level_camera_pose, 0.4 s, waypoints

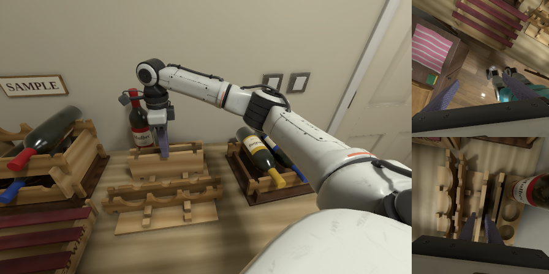R -139 375 469, 0 100 0, -14 0 99, 28. L -390 155 -110, 0 100 0, 73 0 68, 128. Base. Head -43 34. Camera 514, 0 56 83, 100 0 0
R465594367500600500486500599028 L402539223500600500573500568128 B500500500 E500500

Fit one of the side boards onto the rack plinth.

R465605367
